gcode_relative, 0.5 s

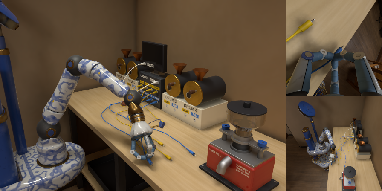R 314 -474 29, -12 -60 -79, -93 -22 31, 1, tips 0 -10 133, 5 3 130, -8 6 133. Base. Camera -170 -1165 599, 52 78 -34, 83 -56 -1

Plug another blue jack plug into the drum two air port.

G91 G1 X0.7 Y3.0 Z15.9 A0.0 B0.0 C0.0 S0.0
